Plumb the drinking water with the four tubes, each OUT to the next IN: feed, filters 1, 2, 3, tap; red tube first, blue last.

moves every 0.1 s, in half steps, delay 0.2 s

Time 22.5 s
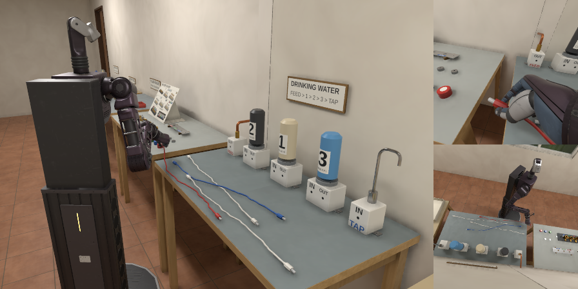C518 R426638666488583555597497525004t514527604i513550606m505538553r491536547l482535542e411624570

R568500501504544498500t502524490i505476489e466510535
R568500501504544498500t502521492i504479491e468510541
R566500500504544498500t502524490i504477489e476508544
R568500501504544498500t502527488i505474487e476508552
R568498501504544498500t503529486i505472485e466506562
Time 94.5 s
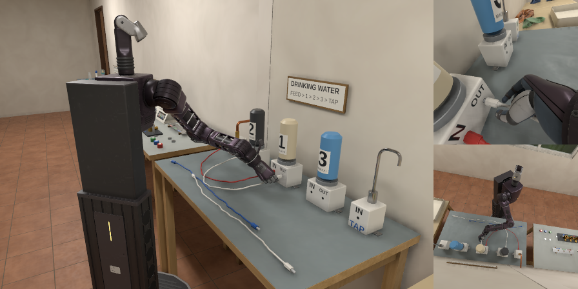C518 R560644570552568552544531416006t512525604i513551605m505537562r491534555l482532550e474601610

R499498502t500504500i501495500
Rt500504500i501495500
Rt500504500i501494499
R501498503t500504500i501494499
R504498506t500505500i501494499
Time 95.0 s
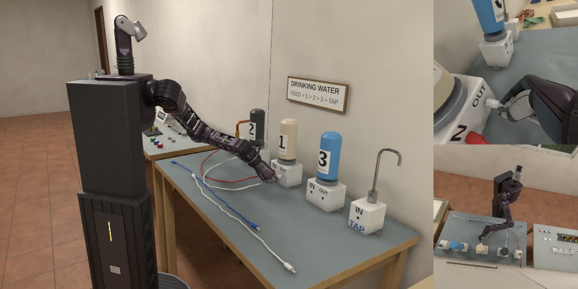C518 R560644570552568552544531416000t513530604i514547606m505537562r491534555l482533550e475601610

R509496512t500506499i501493498
R514496515t501507500i501493498
R516496521t502507498i501491497
R517496523t503515495i503482494m500500498r500500498l501501498
R517498523503498499500t505522490i505474488m500500497l501500498
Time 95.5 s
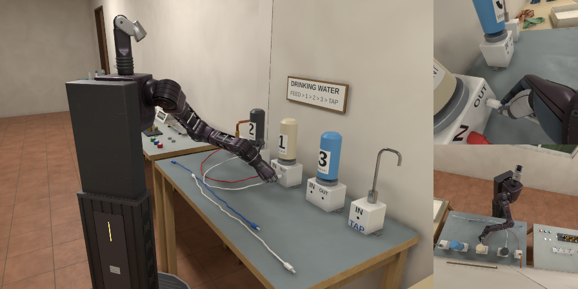C518 R561644571552568551544530415000t510533605i513547606m505537562r491534555l482533550e475600610

R520500522t505523490i505473487r500500497l501500498
Rm500500497l500500498
Rr500500498
R517502525m500500497r500500498l500500498
Rr500500498
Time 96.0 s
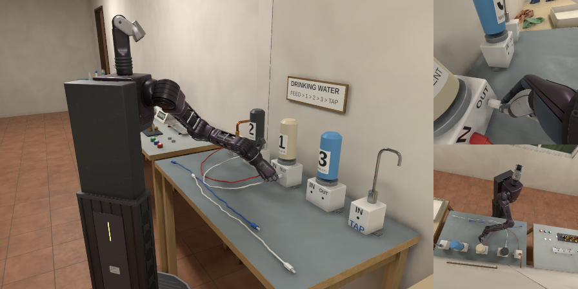C518 R562643571552568551543531415000t510536604i513547606m505537558r491534552l482533547e476599610

Rm500500498r500500498l501501498
Rm500500498r500500498
Rm500500498r500501498l500501498
R510502519t505520490m500500498r500500498
R505500510t504512494i503481492m500500501r500500501l500499500
R501500503t503497499i501497498m500500505r500500503l501499503
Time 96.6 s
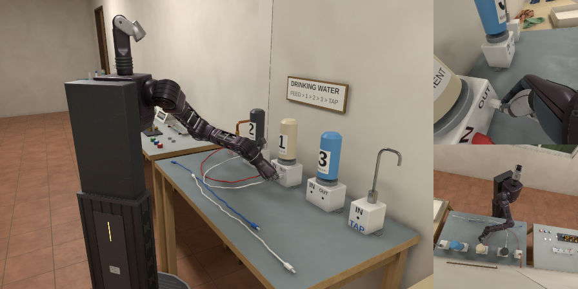C518 R562643571552568551543531415000t510536604i513547606m505537554r492534549l482534544e476599611

R499498502t503487500i499509499m500499508r500500503l501498504
R499496504t503486501i498511499r500500506l500499505
R494486500i498512499m500500502r500500504
R486476493t500495500i499509499m500500501r500500502
R473466486t500499500i500503500r500500501
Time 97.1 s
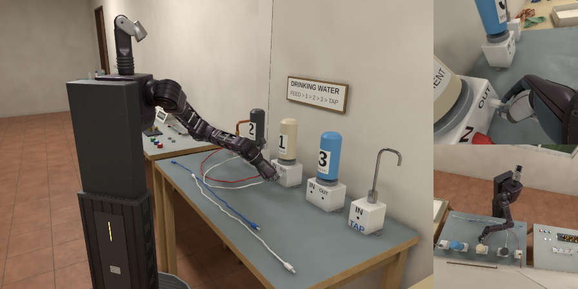C518 R562643572552567553544531416009t513524604i513554605m506536562r492534554l482532549e476600610

R466460483i500499501
R464464483i500497501
R468470482
R477484488
hold
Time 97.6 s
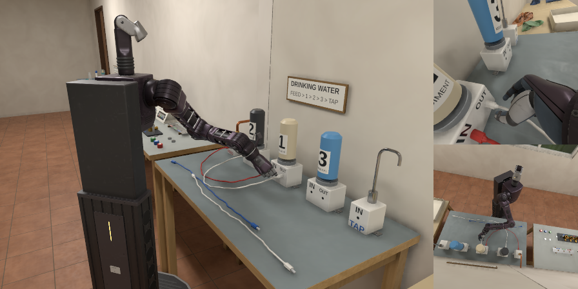C518 R556635568552567553545531416013t513521605i512558606m506536562r492534555l482532550e474599612

hold
hold
B500501500
B496508500
B491521501
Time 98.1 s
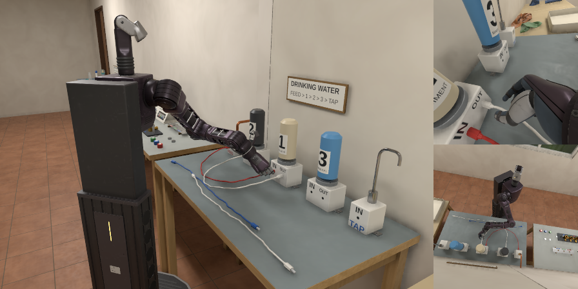C518 R554634567552567553545531416013t513521605i513557606m506536562r492534555l482532550e473599612

B484535502
B479546502
B476552502
B477552502
B479546502
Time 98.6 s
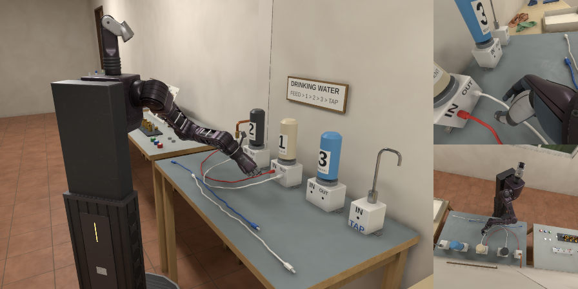C518 R534633566552567553545531416013t513521605i513557606m506536562r492534555l482532550e453599610

B484535502
B491520501
hold
hold
hold
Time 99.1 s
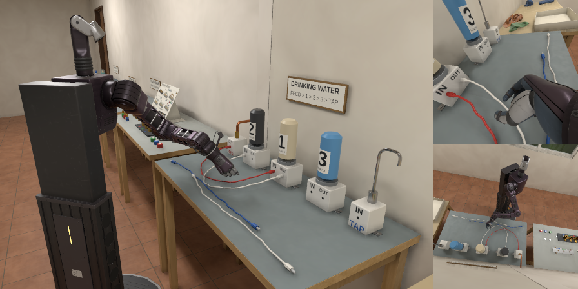C518 R516633564552567553546531417013t513521605i512557606m506536562r492534555l482532550e436599608

hold
hold
hold
hold
hold
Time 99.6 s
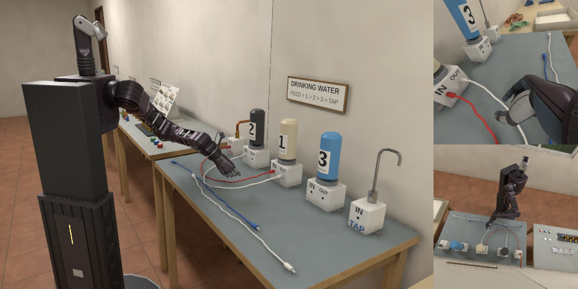C518 R517634564552567553545531417013t513521605i512557606m506536562r492534555l482532550e436599608

hold
hold
hold
R499496497498500499500
R505490491495500496500
R514478480491498490500e501520481
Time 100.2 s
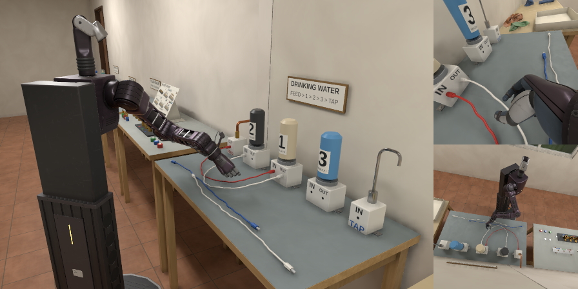C518 R518634564551567553545531416013t513521605i512557606m506536562r492534555l482532550e436599608

R520466469487498484500e497534467
R527452461480496478500e494546453
R532438460475492474500e493552442
R536426466471488470500e492558429
R535416479467484467500e489562415
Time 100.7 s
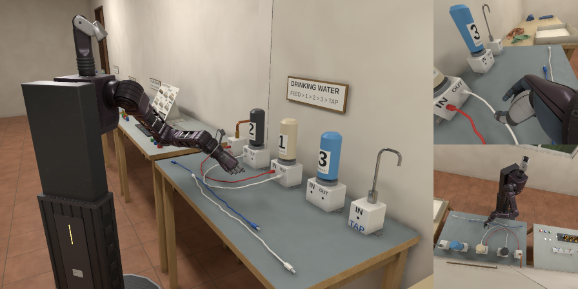C518 R523625557559567546551514415013t513521605i512557606m506536562r492534555l482532550e436607601

R533412497466476464500e484562403
R525416520466468464500e483560389
R515424542466462466500e479554377
R501440566466454471500e476546368
R485462588468448476500e473536358
